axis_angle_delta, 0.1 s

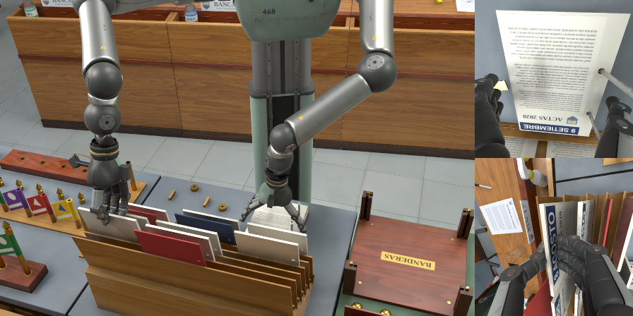R 676 -475 323, 28 -11 -95, -89 35 -30, 4, tips 0 -11 144, 23 11 146, 0 11 146, -23 10 147. L 463 -87 50, 1 -8 -100, 40 91 -7, 126, tips 0 88 137, 23 -86 140, 0 -86 140, -23 -86 140. Base. Camera 1560 -166 1165, -78 -1 -62, 4 100 -6

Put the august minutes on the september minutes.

right position: -0.7 0.4 3.2; rotation: 0.45 0.85 -0.26 1.1; gripper: 0.0; thumb: 0.0 1.7 -0.8; index: 0.0 -0.8 -0.3; middle: 0.0 -0.9 -0.4; ring: 0.0 -1.2 -0.5
left position: -0.1 -0.3 4.4; rotation: -0.65 -0.67 -0.37 11.0; thumb: 0.0 0.5 -0.4; index: 0.0 -0.4 -0.3; middle: 0.0 -0.5 -0.4; ring: 0.0 -0.4 -0.3
base: 0.0 0.0 0.0
